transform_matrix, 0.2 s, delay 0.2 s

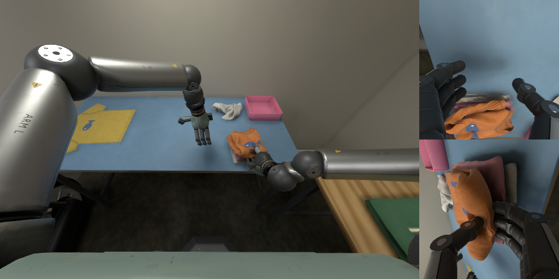R 498 -201 67, 76 6 -64, -64 -5 -77, 13, tips 0 -17 145, 23 14 147, 0 14 146, -23 14 147. L 599 22 96, 1 -17 -99, 100 0 1, 69, tips 0 45 145, 23 -43 147, 0 -42 147, -23 -43 147. Base. Head 0 49. Camera 133 -1 602, 66 0 -75, 0 -100 0
right matrix: 0.076 -0.640 0.765 0.498 -0.997 -0.052 0.056 -0.201 0.004 -0.767 -0.642 0.067; gripper: 0.013; thumb: 0.000 -0.017 0.145; index: 0.023 0.014 0.147; middle: 0.000 0.014 0.146; ring: -0.023 0.014 0.147
left matrix: 0.003 1.000 0.008 0.599 0.986 -0.002 -0.167 0.022 -0.167 0.008 -0.986 0.096; gripper: 0.069; thumb: 0.000 0.045 0.145; index: 0.023 -0.043 0.147; middle: 0.000 -0.042 0.147; ring: -0.023 -0.043 0.147
base: 0.000 0.000 0.000
head: 0.002 0.849

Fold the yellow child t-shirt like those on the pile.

right matrix: 0.077 -0.657 0.750 0.498 -0.997 -0.051 0.058 -0.202 0.000 -0.752 -0.659 0.068; gripper: 0.022; thumb: 0.000 -0.020 0.145; index: 0.023 0.018 0.147; middle: 0.000 0.018 0.147; ring: -0.023 0.018 0.147
left matrix: 0.003 1.000 0.007 0.599 0.986 -0.002 -0.166 0.022 -0.166 0.008 -0.986 0.096; gripper: 0.070; middle: 0.000 -0.043 0.147
head: 0.005 0.850
